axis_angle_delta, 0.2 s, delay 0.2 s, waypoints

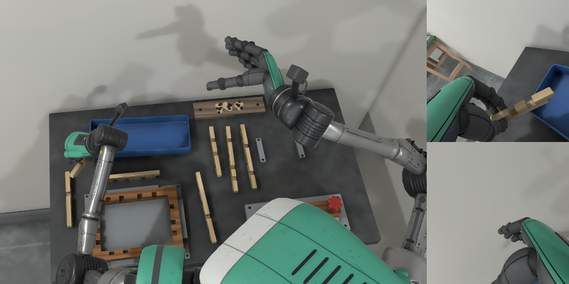R 437 125 608, 22 94 -25, 97 -25 -7, 96, tips 15 -12 123, 21 106 124, 4 106 125, -13 107 122, -28 104 102. L 483 464 86, 0 0 -100, -28 -96 0, 8, tips 15 -36 125, 24 -58 126, 6 -60 125, -10 -40 62, -21 -39 56. Base. Camera -225 154 1459, 50 -2 -87, 6 -100 6

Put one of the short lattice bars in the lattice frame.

right position: 0.0 0.0 0.0; rotation: -0.24 0.80 -0.55 0.2; thumb: 0.0 0.0 0.0
left position: -3.8 -4.5 0.3; rotation: -0.01 0.00 -1.00 38.5; gripper: 0.0; thumb: 0.1 -1.0 -0.3; index: -0.1 0.6 -0.2; middle: 0.0 0.3 -0.1; ring: 0.0 0.0 -0.4; little: 0.0 0.0 -0.2
base: 0.0 0.1 0.0
